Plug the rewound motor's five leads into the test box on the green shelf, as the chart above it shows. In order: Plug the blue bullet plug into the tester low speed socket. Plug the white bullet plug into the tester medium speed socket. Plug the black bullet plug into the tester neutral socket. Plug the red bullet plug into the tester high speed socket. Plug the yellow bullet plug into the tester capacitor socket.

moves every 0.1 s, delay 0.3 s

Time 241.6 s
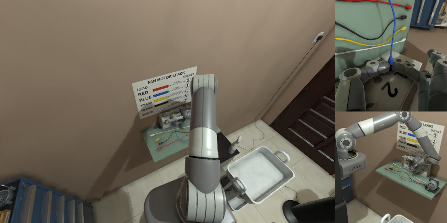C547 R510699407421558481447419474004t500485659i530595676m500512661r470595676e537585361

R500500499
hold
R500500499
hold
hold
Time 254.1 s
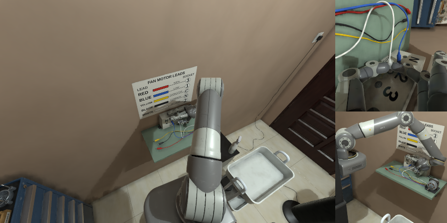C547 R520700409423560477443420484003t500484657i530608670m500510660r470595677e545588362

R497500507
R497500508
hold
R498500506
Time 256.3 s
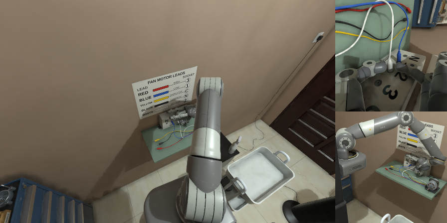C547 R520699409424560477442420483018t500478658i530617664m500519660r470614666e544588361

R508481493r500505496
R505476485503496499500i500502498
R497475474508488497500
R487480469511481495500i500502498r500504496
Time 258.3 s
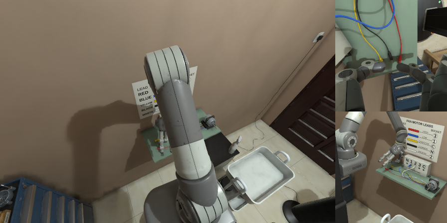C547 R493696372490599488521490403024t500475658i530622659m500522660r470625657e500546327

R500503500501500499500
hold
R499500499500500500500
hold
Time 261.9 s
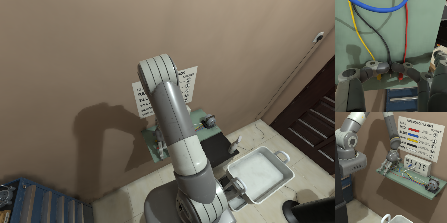C547 R491712370495600495530497405003t500484657i530605671m500510660r470606671e494554333

R509472504504518498500
R510477506504523498500i500497501r500497501
R509483506504525498500i500496501
R510489507505525497500
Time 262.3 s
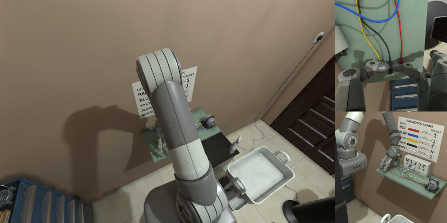C547 R493702371495600499518500402003t500484657i530599675m500510660r470597675e495547326

R510493508505525497500
R509495508505525498500
R509497509505525497500
R509500509505524497500
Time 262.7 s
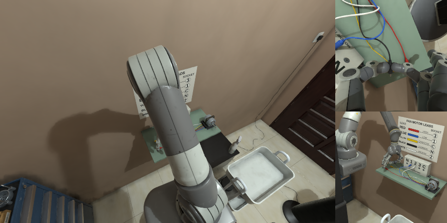C547 R497695374499600507481507402003t500484657i530595676m500510660r470595676e493542317

R507502510505524497500
R507503512505525498500
R507505513505525498500
R507507514505525497500e474519502
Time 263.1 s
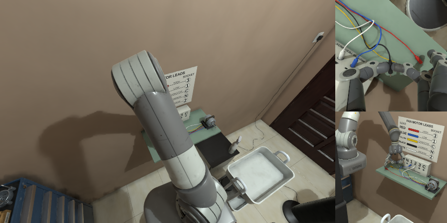C547 R501694378506599513446515417003t500484657i530595676m500510660r470595676e486544314

R505509517505525497500e472524504
R503511519505521498500
R499512522503514498500
R497509520502507499500
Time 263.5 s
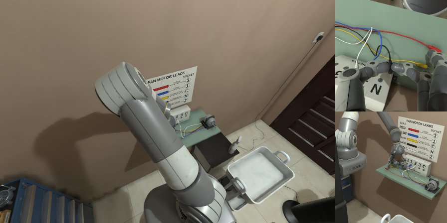C547 R504696384516597516419522446003t500484657i530595676m500510660r470595676e475551314

R497505513
R499502506
hold
hold
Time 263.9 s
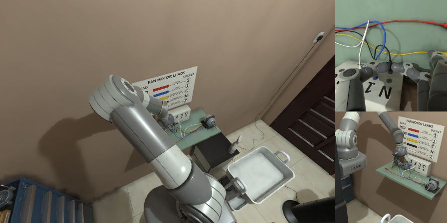C547 R504701393521596517411526463003t500484657i530595676m500510660r470595676e466561317

hold
hold
hold
hold
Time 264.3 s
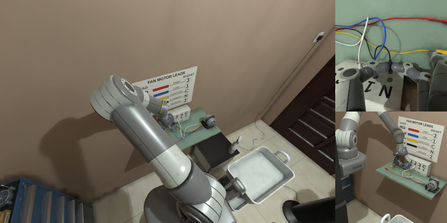C547 R504701394521596517411526462003t500484657i530595676m500510660r470595676e465562319

hold
hold
hold
hold
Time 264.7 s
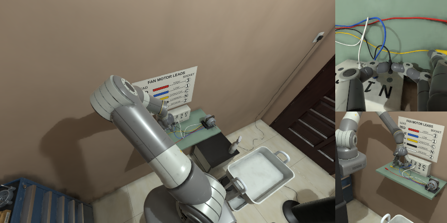C547 R504701394520596517411526462003t500484657i530595676m500510660r470595676e466562319

R499498503500501500500
R498497505
R497498506
R498499506
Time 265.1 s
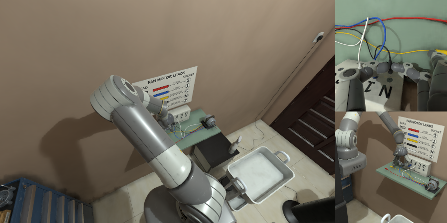C547 R504701394520596517411526462003t500484657i530595676m500510660r470595676e466562319

R498500506
R497500506
R497499505
R497499505
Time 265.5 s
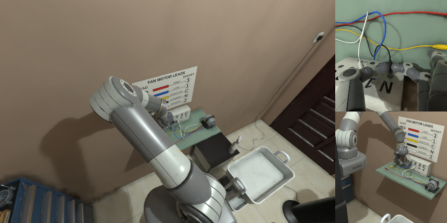C547 R503700396521596517411526463003t500484657i530595676m500510660r470595676e465563319

R497500504
R498500504
R497499505
hold
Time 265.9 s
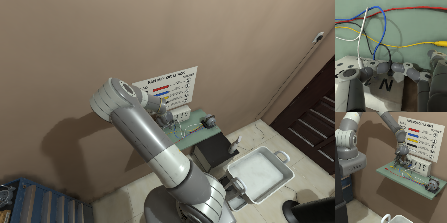C547 R502700398521596517411526463003t500484657i530595676m500510660r470595676e464565320

R497499505
R497500506
R497500506
R497499506
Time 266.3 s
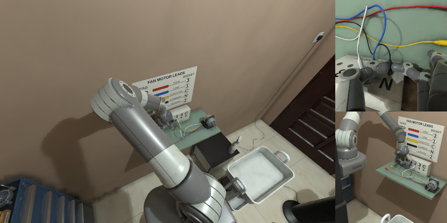C547 R501700399521596517411526463003t500484657i530595676m500510660r470595676e464565320

R497499506
hold
hold
hold
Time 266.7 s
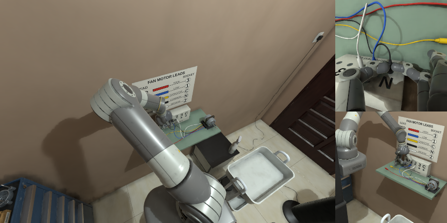C547 R501700400521596517411526463003t500484657i530595676m500510660r470595676e463565320

R499499501
R501499498
R501500497
hold
R501500498500500500500
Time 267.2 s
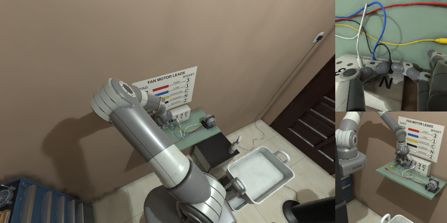C547 R501700399521596517411526463003t500484657i530595676m500510660r470595676e464565320

hold
Rt500511494m500481488
Rt500504498m500493496
Rt500499500m500501500
Rt500498500m500502500
R501500498t500496500m500503500
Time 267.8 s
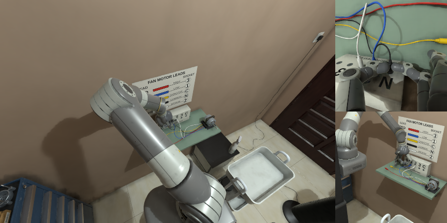C547 R501700399520596517411526463003t500484657i530595676m500510660r470595676e464565320

Rt500495500m500504500
Rt500493500i500513493m500508499r500514493
Rt500497500i500520489m500506499r500517491
Rt500499500i500518490r500521488
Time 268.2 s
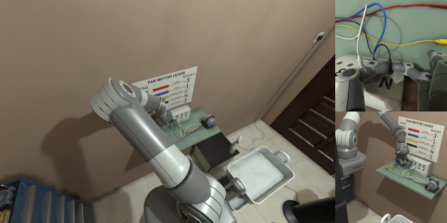C547 R501700399521596517411526463007t500482657i530595676m500513661r470595676e464565320

Rt500501500i500518488m500501500r500517488
R500499500t500498500m500503500r500513490
R499496499i500509493m500503500
R499491497i500505496r500505496
